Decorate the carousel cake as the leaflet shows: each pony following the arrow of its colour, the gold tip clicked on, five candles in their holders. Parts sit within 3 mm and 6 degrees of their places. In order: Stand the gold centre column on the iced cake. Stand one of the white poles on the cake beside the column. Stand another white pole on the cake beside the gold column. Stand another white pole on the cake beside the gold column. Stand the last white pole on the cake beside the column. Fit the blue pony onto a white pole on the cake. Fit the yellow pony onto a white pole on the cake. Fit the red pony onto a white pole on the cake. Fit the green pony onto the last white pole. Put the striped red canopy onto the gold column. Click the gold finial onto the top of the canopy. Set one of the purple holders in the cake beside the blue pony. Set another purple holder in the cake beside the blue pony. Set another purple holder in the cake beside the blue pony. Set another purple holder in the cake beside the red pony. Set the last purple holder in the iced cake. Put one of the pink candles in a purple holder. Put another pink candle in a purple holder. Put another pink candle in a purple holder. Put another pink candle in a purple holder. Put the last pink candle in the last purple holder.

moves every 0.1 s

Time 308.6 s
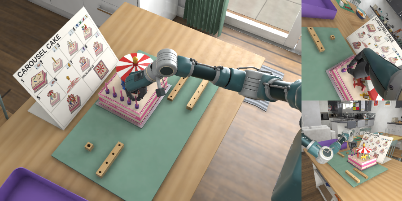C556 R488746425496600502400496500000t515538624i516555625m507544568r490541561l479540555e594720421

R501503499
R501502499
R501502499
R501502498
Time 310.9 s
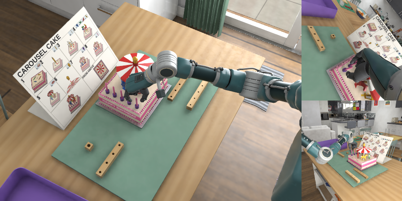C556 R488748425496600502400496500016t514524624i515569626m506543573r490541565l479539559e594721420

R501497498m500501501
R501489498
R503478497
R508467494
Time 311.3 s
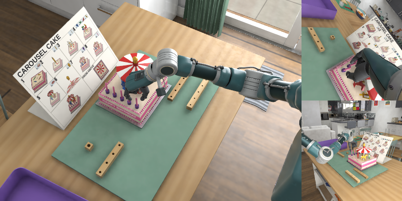C556 R489744425496600502400496500017t514524624i515569626m506543574r490541566l478539559e594720421

R515461490
R522459486
R527462483
R528466483
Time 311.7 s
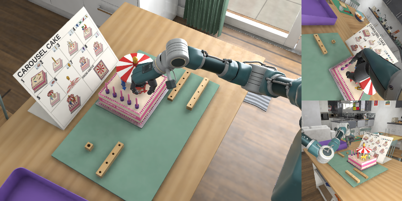C556 R497728420496600503400496500017t514524624i515569626m506543574r490541566l478539559e597717425

R528471482
R525479484
R521487486
R515497490
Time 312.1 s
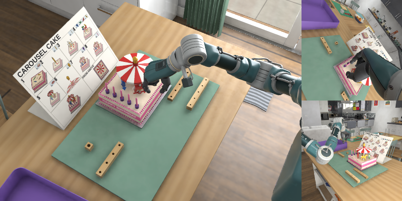C556 R508719414496600503400496500017t514524624i515569626m506543574r490541566l478539559e602716428

R510505493
R505506496
hold
hold
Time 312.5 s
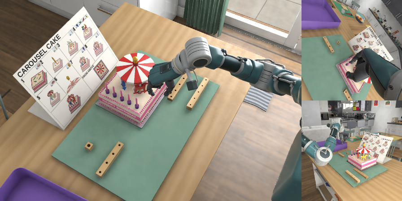C556 R510721413496600503400496500017t514524624i515569626m506543574r490541566l478539559e604717427

hold
hold
hold
hold
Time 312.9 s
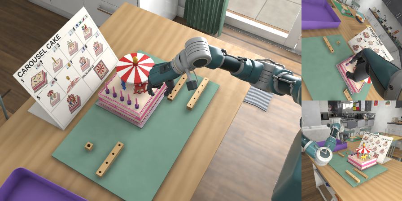C556 R510721413497600503400497500017t514524624i515569626m506543574r490541566l478539559e604717427

hold
hold
hold
hold
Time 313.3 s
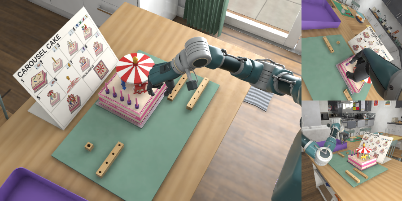C556 R510721413497600503400497500017t514524624i515569626m506543574r490541566l478539559e604717427

done
